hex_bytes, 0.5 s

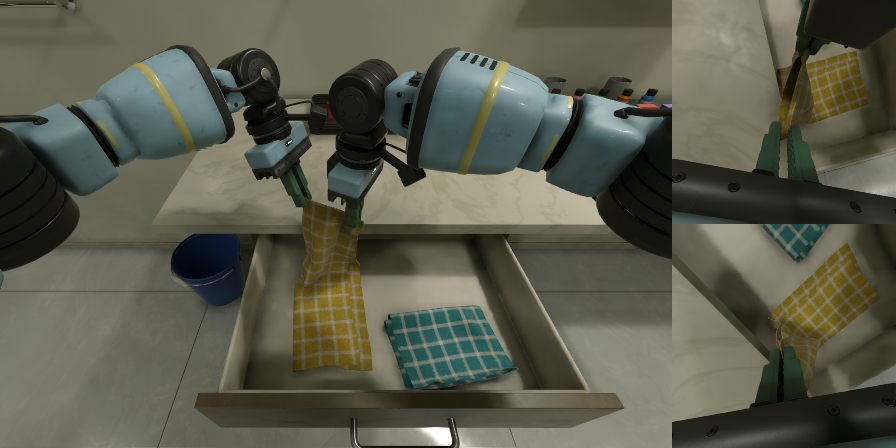R 31 346 361, -2 100 1, -44 0 -90, 3. L -62 342 411, 31 94 -16, -43 -1 -90, 10. Base. Head 0 45. Camera 1200, 0 71 71, 100 0 0

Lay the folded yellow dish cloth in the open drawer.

7C275B8918008237B0F6C78C77D88982B81D7B6EFE800800800800800
